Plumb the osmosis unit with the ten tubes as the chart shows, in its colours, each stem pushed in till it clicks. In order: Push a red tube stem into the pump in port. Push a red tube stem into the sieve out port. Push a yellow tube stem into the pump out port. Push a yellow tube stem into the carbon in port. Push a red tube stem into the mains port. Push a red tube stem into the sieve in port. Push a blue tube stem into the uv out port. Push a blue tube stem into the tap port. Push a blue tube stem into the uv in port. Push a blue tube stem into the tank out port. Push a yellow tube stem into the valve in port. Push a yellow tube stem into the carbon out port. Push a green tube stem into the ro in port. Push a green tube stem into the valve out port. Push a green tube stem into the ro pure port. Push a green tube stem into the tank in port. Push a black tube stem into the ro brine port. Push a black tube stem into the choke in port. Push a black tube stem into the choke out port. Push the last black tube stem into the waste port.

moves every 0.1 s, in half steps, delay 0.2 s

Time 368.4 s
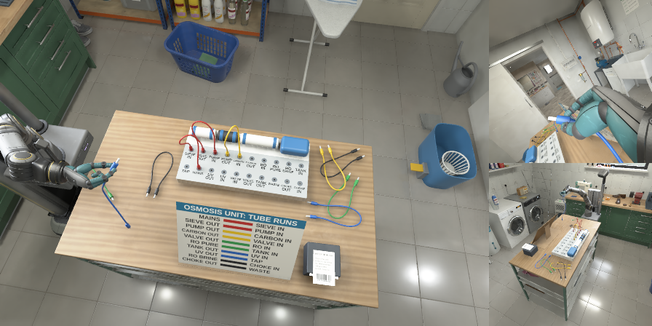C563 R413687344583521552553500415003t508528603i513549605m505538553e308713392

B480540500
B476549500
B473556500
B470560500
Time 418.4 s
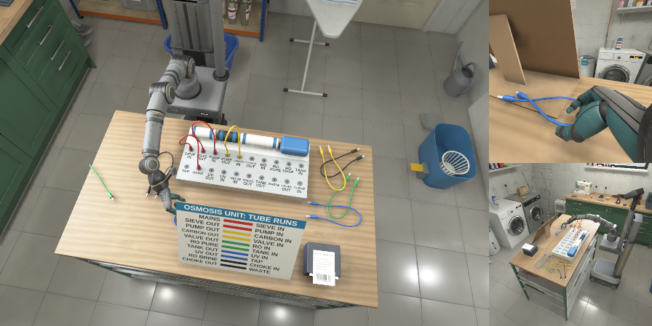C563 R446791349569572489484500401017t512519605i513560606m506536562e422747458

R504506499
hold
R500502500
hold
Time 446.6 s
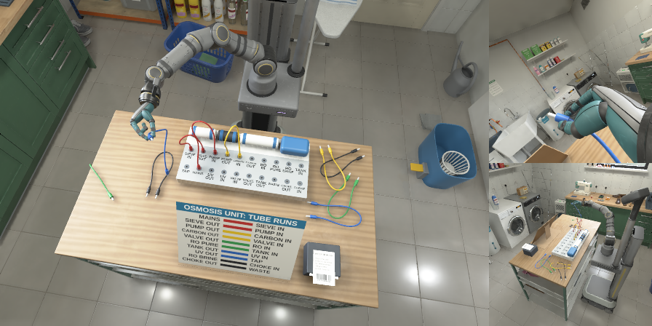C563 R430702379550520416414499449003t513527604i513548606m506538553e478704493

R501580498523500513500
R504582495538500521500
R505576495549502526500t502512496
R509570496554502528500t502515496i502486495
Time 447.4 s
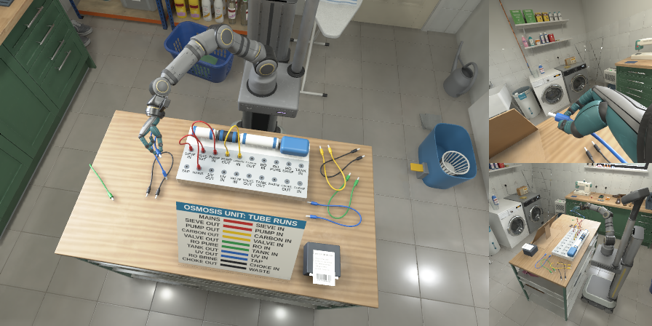C563 R431729379540561432413502450003t514528604i514548606m506538553e485699485

R547556503558502531500t504522491
R555550505558502531500t505522491
R561546505556502530500i504478489
R567540506556502530500
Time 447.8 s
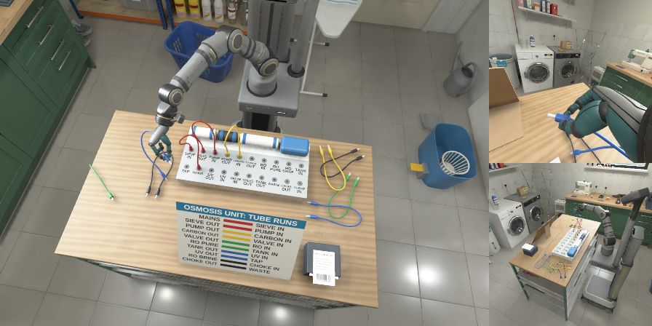C563 R437740381526587458413502452002t513528604i514548606m506538553e495694477

R571536508558502529500
R573532508558502529500
R575532507558502529500
R575534507558502531500
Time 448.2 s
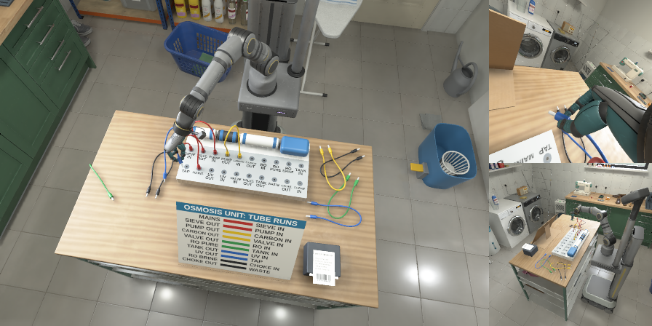C563 R448748383508599490412502453002t516528604i513548605m506538553e506693470

R575538507558502531500
R571544508558502531500
R567548506558502529500
R561556505558502529500
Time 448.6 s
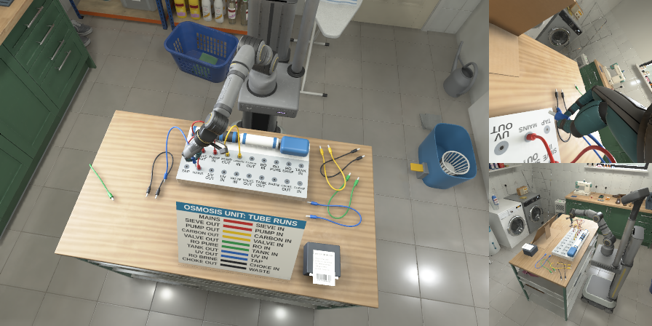C563 R460753386489597523411501455002t516528604i513548605m506538553e514696461

R555562505556502528500t500523490
R541568503545502523500
R526566503532502518500t500520492i504481492
R512560501t500512496i502487495e501542473
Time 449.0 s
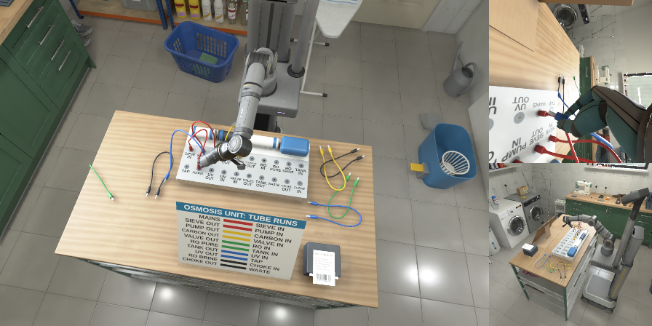C563 R470763388474580554410500456002t515528604i513548605m506538553e520707450

R504550501507500504500t500510497i502489496
R499530502
R498514501
Ri502489496
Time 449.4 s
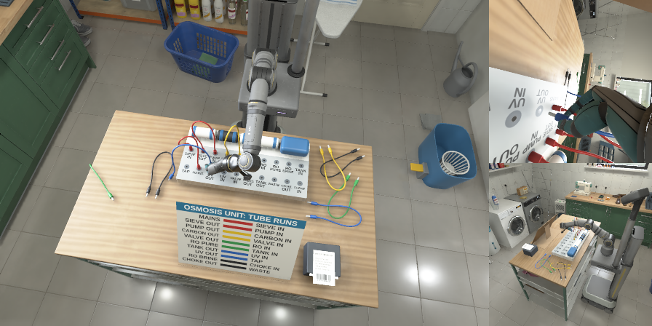C563 R473773389470572563410499457003t514527604i513549606m506538553e520713446

hold
hold
hold
R500500500
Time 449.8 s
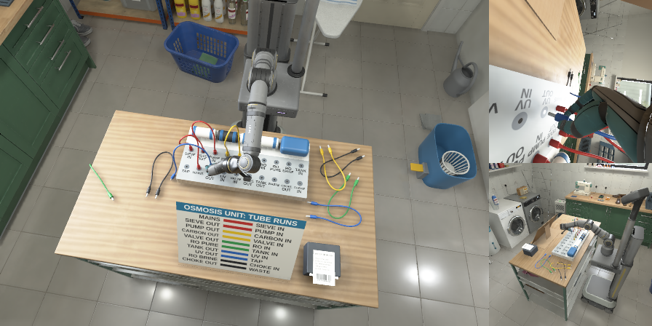C563 R472774389469572563410499457003t514527604i514548606m506538553e520713446

hold
R498502501
R498506501
R495508503
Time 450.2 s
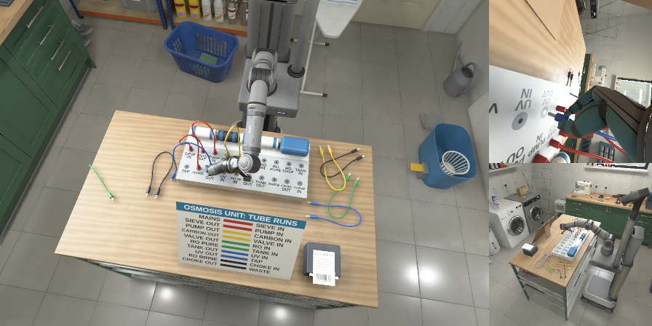C563 R473774389470572563410499457003t514527604i514549606m506538553e520713446

hold
R498506501
R498506501
R498506501
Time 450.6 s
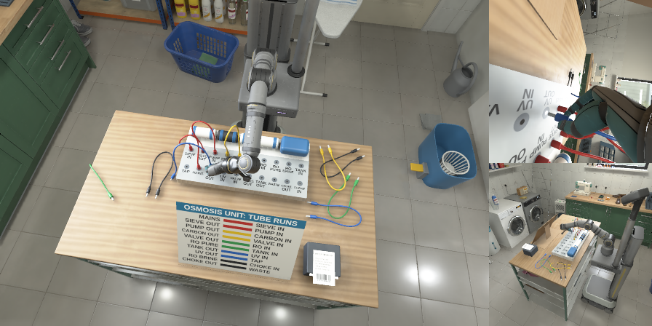C563 R472775389470572563410499457003t514527604i514549606m506538553e520714446

R498506501
R498506501
hold
R498504501
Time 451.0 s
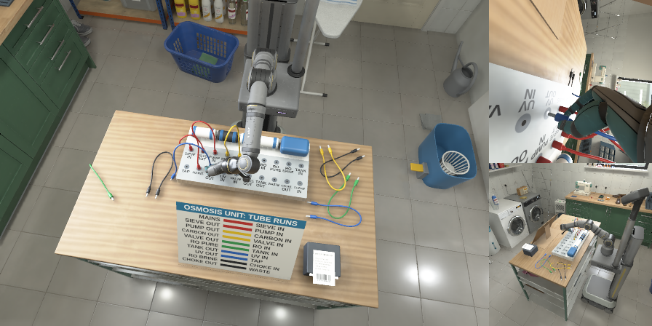C563 R472776389470572563410499457003t514527604i514549606m506538553e520714446

R498504501
hold
R500502500
hold
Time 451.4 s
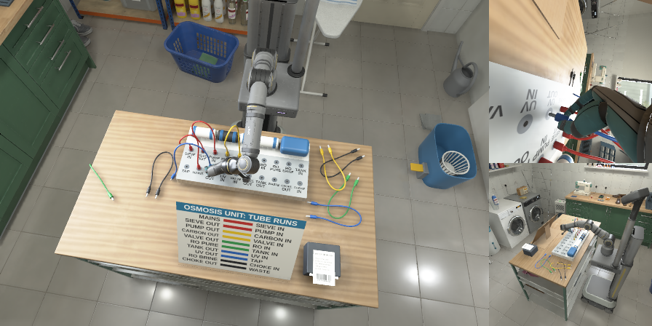C563 R472777389470572563410499457003t514527604i514549606m506538553e520714446

hold
hold
hold
hold
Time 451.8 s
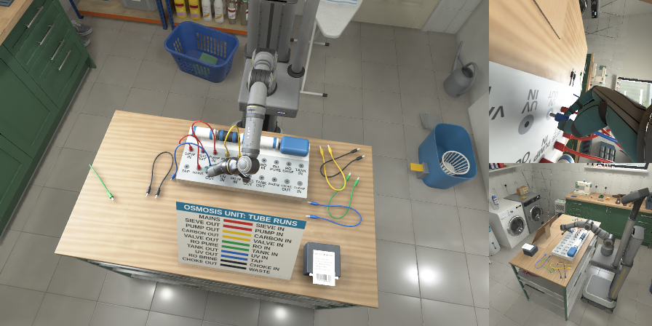C563 R472777389470572563410499457003t514527604i514549606m506538553e520714446

hold
R500500500490500493500t501513496i502488496
R500502500480500490500t501514495i502487495
R500502500480500490500i502486495
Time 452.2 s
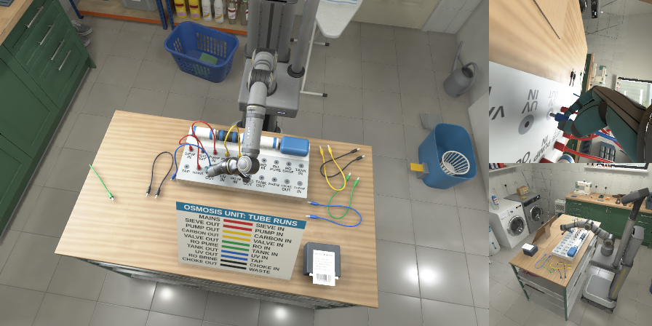C563 R472777389470572562410499457003t514527604i514549606m506538553e520714446

R502506501
R500510500t502515495i503484494
R498514501t502517494i503481492
R498516501t503520492i504478490
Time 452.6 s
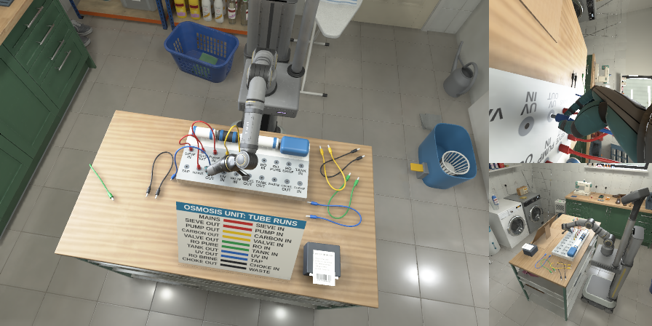C563 R472778389473579555410499457003t513528604i513549606m506538553e519710448

R502516501t503522491i501475488
R504518501t505525489i500473486
R503520503t507527487i504471484
R503522505
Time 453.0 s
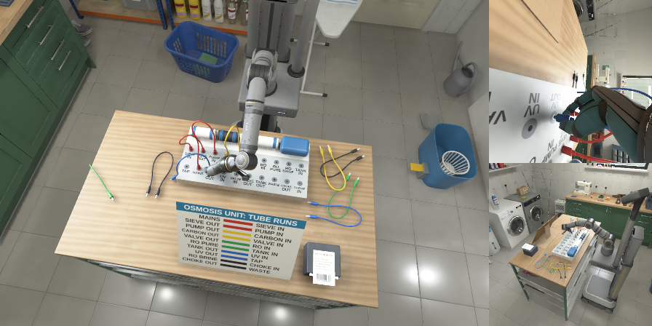C563 R472779388473579555410499457002t510529604i514549606m506538553e519711448

R503524505t508527487i505472485
R500526506
R500526506t505526488i505471484
R498522506
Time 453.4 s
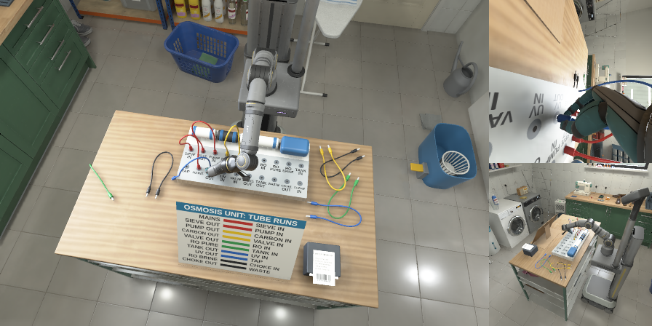C563 R472781389473579555410499457001t511529604i514549606m506538553e519711447

hold
hold
R499518504
R499512504
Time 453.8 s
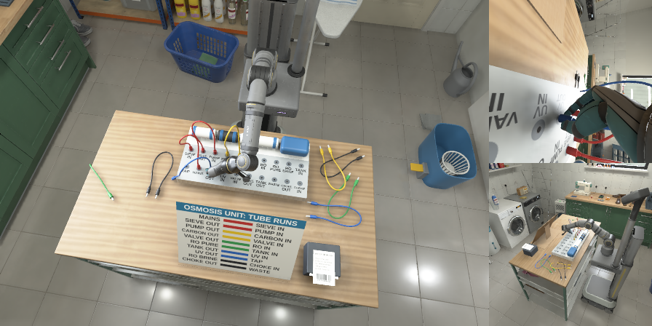C563 R472782389473579554410498457001t509530603i513549606m506538553e519712447

R497506503
R497506503
R497506503
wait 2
Rt502514495i502484494
Rt499500500i500499500
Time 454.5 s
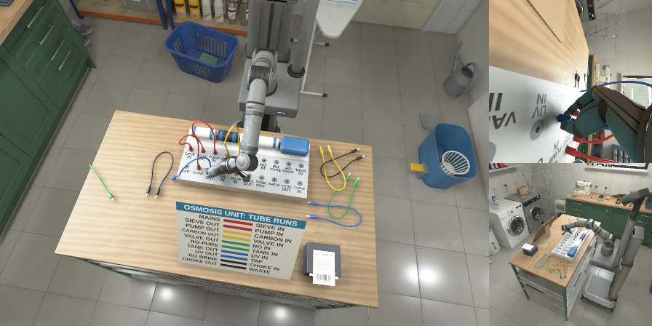C563 R472781389473579555410499457002t510529604i513549606m506538553e519712447

Rt500499500i500501500
Rt501499500i501501500
Rt501498500i500501500
Rt501498500i500502500
Rt502492500i500509499m500499503
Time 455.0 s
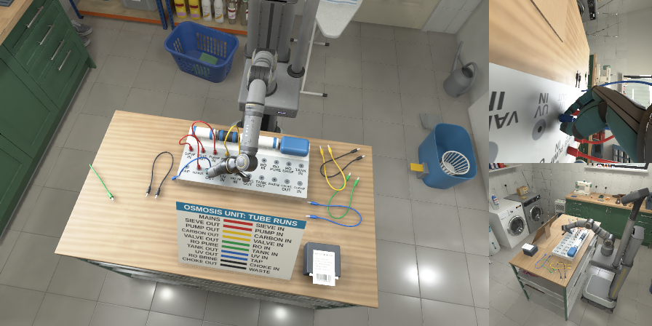C563 R472782389473579555410500457006t510527604i513552606m506538553e519712447

Rt502492500
Ri499506499m500498506
Rt501497501m500499506
Rm499500505
Rm499501503
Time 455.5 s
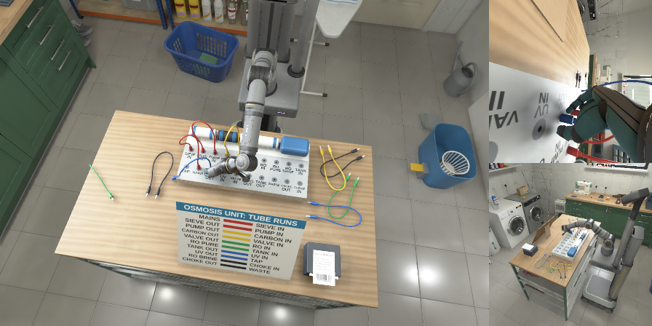C563 R472782389473579555410500457016t512519604i513560605m506536558e519712447

R501494498t501500500
R502484492
R506466487m500500501
R506452485
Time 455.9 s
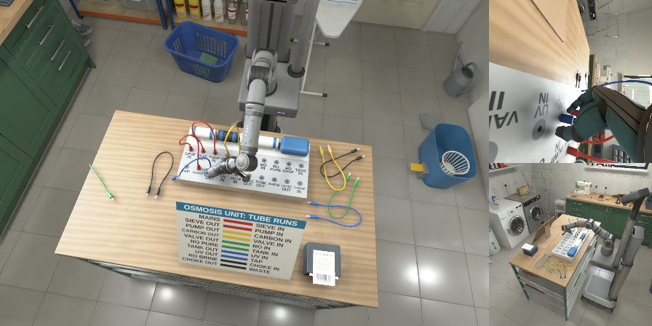C563 R472782389473579555410500457018t512518605i513561605m505536562e519712447

R506430485496498499500
R507408490486494498500
R512388495478490498500
R518382501472488496500
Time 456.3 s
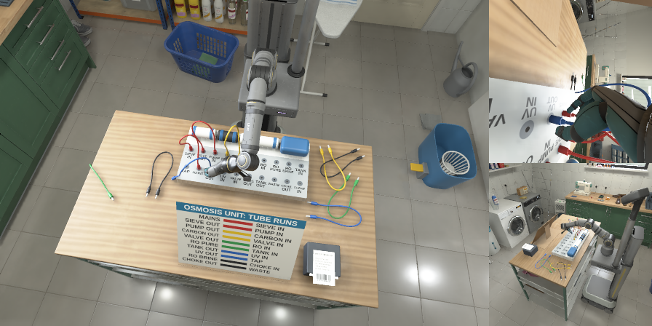C563 R473773386473580554410499456018t513518605i513561605m505536562e520708449

R522380502472486496500
R523382500474486495500
R525382501476486495500
R527384501477486493500
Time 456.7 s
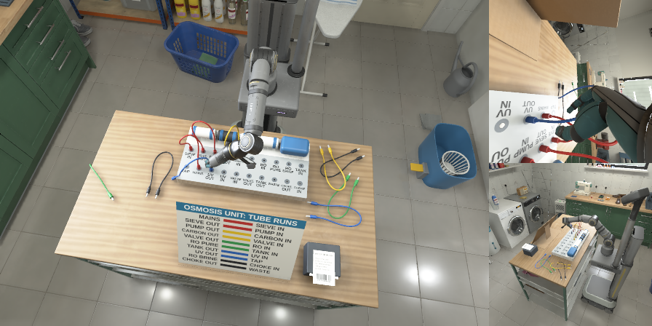C563 R477752385471588538414494450018t513518605i513561605m505536562e522695461

R535388500477484492500
R545392496479484492500
R548404491483488493500
R544414485
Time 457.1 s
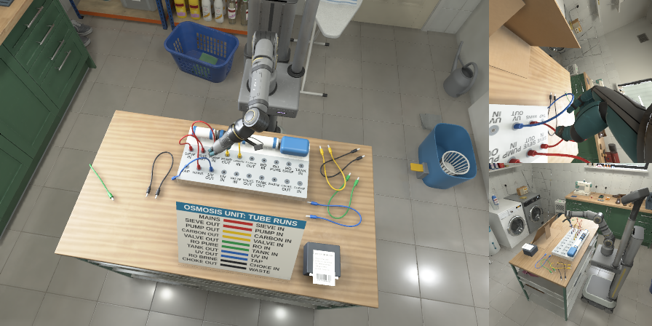C563 R482732385473594522418489443018t513518605i513561605m505536562e524688470

R532432484
R521446485
R512466489
R505480495
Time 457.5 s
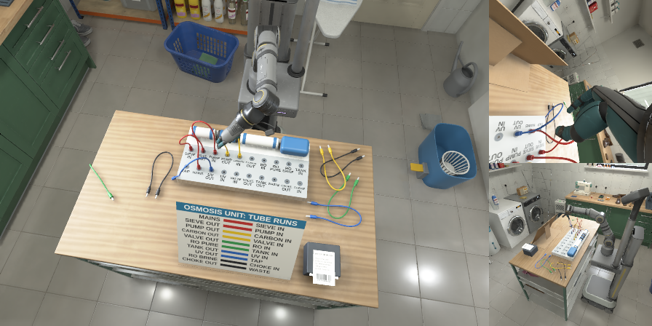C563 R490718382474595516420488441018t513518605i513561605m505536562e525688470

R501494498
hold
hold
hold
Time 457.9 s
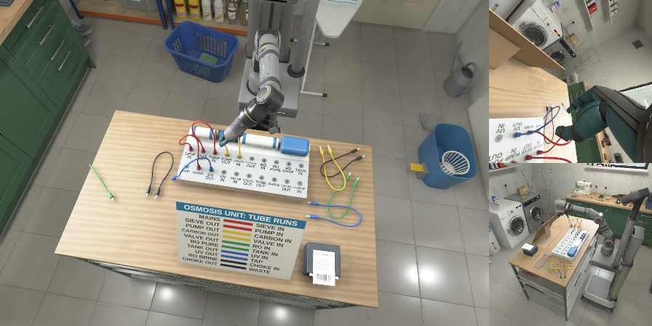C563 R491714381474595516420488441018t513518605i513561605m505536562e525689468

hold
R505504512503496497500
R512508524508490494500
R516510532516478486500
R515510529525466478500
R515510527529456471500
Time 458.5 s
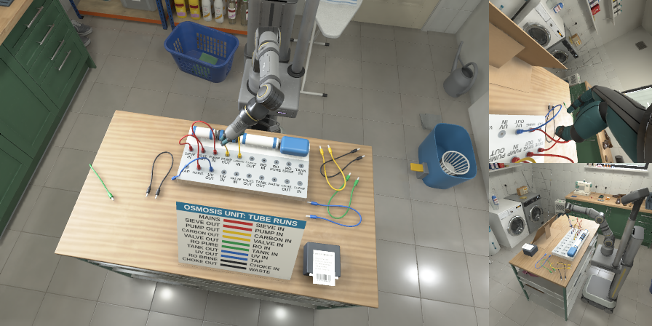C563 R493716385476595518423493436018t513518605i513561605m505536562e525687472

R515510529530452467500
R517510534526448466500
R519512537522448467500
R520514539516446467500
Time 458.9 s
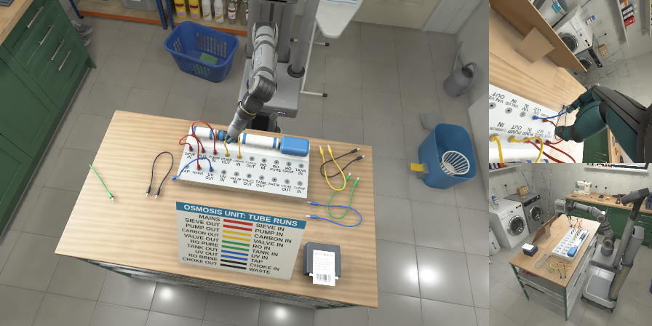C563 R496717390487594530445518418018t513518605i513561605m505536562e522686475

R523514542512444466500
R524514546505444466500
R526514549499442466500
R527514551493444467500
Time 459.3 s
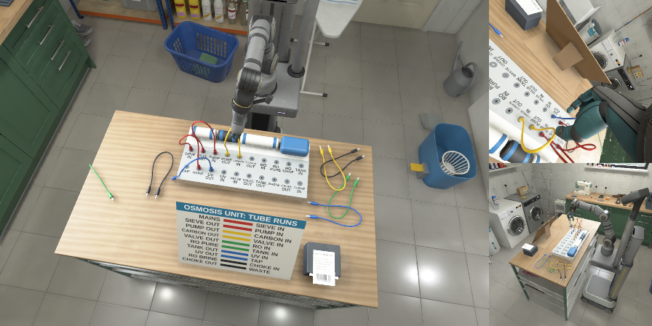C563 R501720398494594534481533407018t513518605i513561605m505536562e521683481

R527512551489444466500
R522508546485446467500
R515500533478446469500
R497490503471450469500
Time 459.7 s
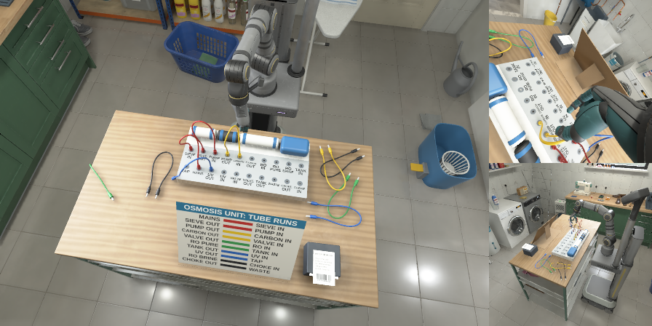C563 R506722406503596528520527406018t513518605i513561605m505536562e522680490

R479482471467452470500
R464484444461458470500
R461490433456460473500
R464498429449468475500e435528459
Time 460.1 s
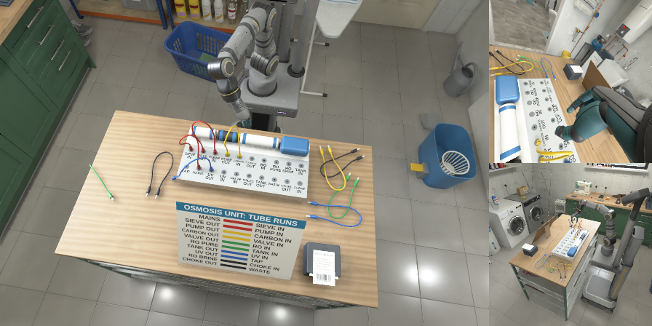C563 R504720403515598511550502413018t513518605i513561605m505536562e518682488

R464506428444474478500
R466512424438482483500
R466518422437490486500
R470522421436498490500
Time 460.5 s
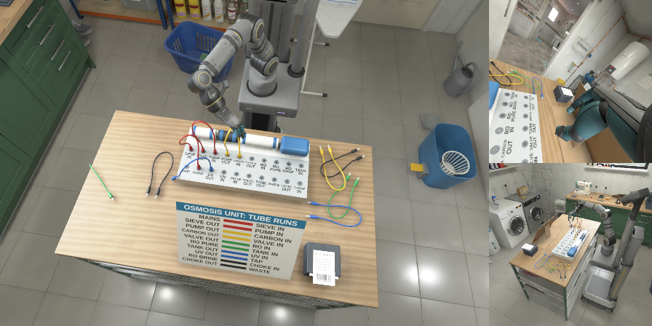C563 R498720390529594483562468428018t513518605i513561605m505536562e507687481

R472526423436506492500
R476528431442512498500
R481526441452514501500
R486520452463514504500
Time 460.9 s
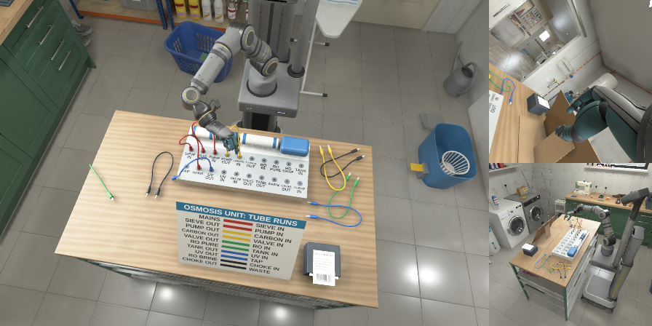C563 R494723375533580449559441445018t513518605i513561605m505536562e500691478

R491516464474512503500
R493508479485510502500
hold
hold
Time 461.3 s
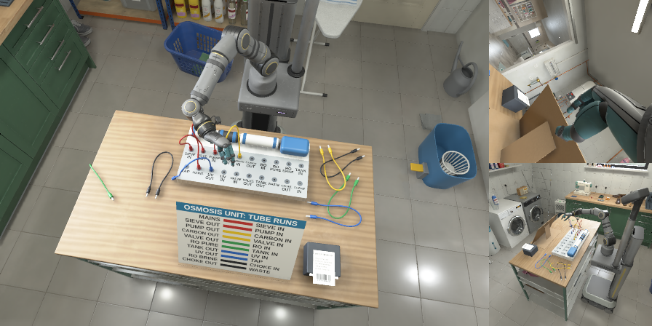C563 R491726367527569433556432452018t513518605i513561605m505536562e497694477

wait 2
B500499500
B499494500
R500500500 B498487500
B497480500
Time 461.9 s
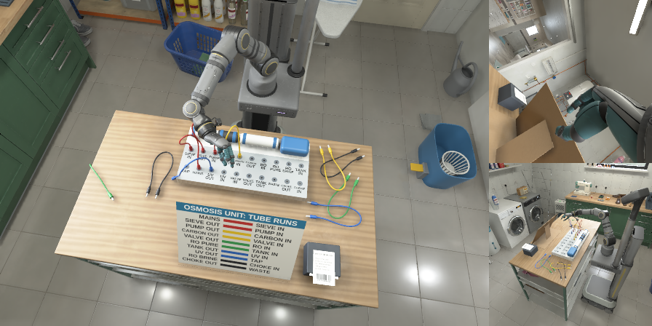C563 R491726367526569432556432452018t513518605i513561605m505536562e497693477

B497473500
B496466500
B495459500
B493453500
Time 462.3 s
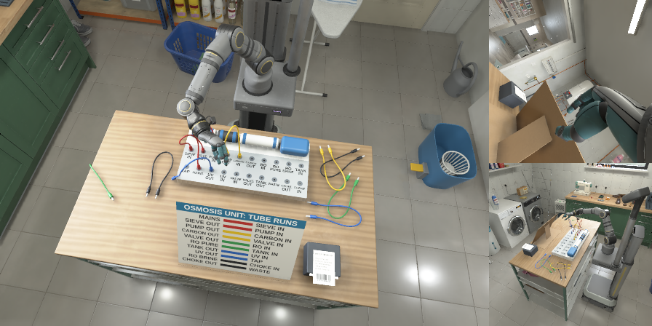C563 R483726370526569432556432452018t513518605i513561605m505536562e487693480

B493447500
B492442500
B492437501
B491433501
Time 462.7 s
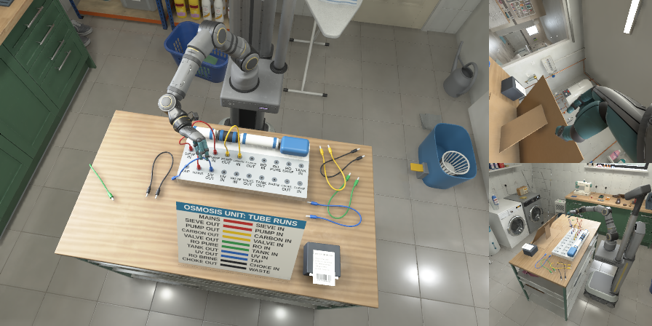C563 R465726375526569432556432452018t513518605i513561605m505536562e467693486

B491430500
B490427500
B490424500
B490422500
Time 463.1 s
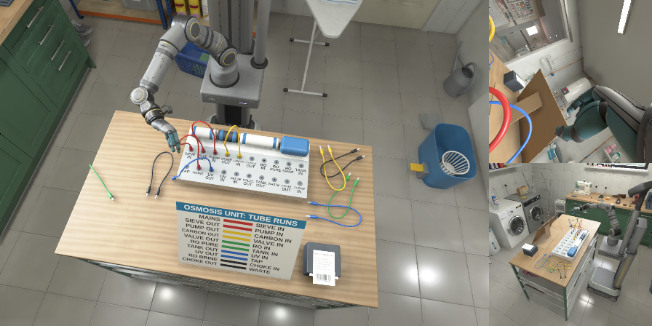C563 R439726383526569432556432452018t513518605i513561605m505536562e441693494

B490421500
B489420501
B489421501
B490422500
